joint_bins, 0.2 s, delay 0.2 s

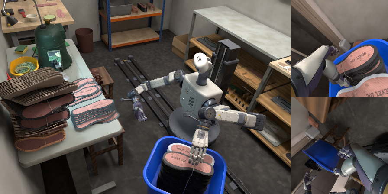R joints 43 39 -38 105 -71 61 -55, 519 -25 529, -3 95 31, 11 31 -94, 47, tips 15 16 124, 21 78 125, 4 77 125, -12 78 122, -27 80 110. L joints 1 122 22 100 82 -81 63, 491 505 743, 15 16 -98, -70 -68 -22, 96, tips 15 16 121, 21 -110 122, 4 -110 123, -13 -111 120, -28 -108 100. Torso joints 135. Base. Camera 1066 985 1706, -37 -66 -65, -90 44 6

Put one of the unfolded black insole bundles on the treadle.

128 128 128 128 128 128 128 125 128 128 128 128 128 128 128 128 128 128 128 128 128 128 128 127 128 128 128 128 128 128 255 128 128 128 128 128 128 128 128 128 128 128 128 128 128 128 128 128 128 128
